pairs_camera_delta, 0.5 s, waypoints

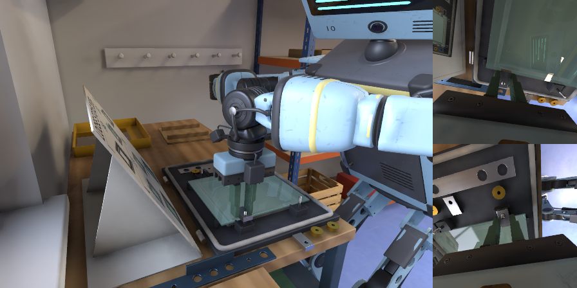R 94 57 783, -1 94 35, 91 -14 39, 21. L 52 131 554, -2 94 34, 90 -13 41, 21. Base. Camera 372, 1 -94 -35

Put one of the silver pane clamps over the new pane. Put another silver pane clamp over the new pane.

R: position x=-1 y=+3 z=+1 rotation rx=-0.3 ry=+0.0 rz=+0.0 grip=-21 | L: position x=+0 y=+4 z=+0 rotation rx=+0.4 ry=+0.5 rz=+0.0 grip=-20 | base forward=+0 left=+0 turn_left=+0.0
